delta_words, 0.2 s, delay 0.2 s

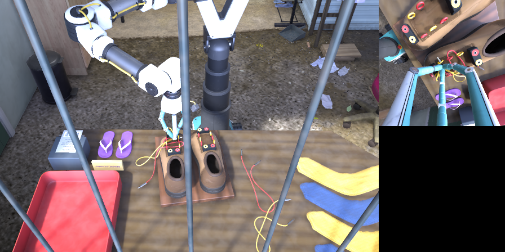R -75 925 841, -3 100 0, -79 -3 -61, 0, tips 0 -4 201, 6 4 201, -5 4 202. Base. Camera 1835, -1 72 69, 100 2 0

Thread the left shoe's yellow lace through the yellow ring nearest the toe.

R left 10 down 1 near 3 tipaway 6 ccw 21 tipleft 7 open 6t500512494i485491493m515490492 B500500500
